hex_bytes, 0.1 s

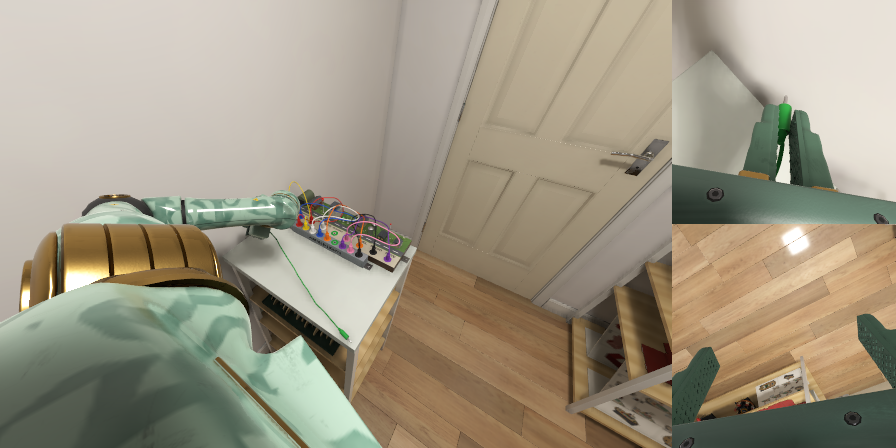R 449 201 -227, 0 100 0, -64 0 77, 110. L -263 484 547, -65 60 47, 14 -51 85, 11. Base. Head 50 42. Camera 621, 0 67 74, 100 0 0

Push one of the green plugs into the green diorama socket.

80080080080080080000076788B75783A7626D1FFF800800800800800
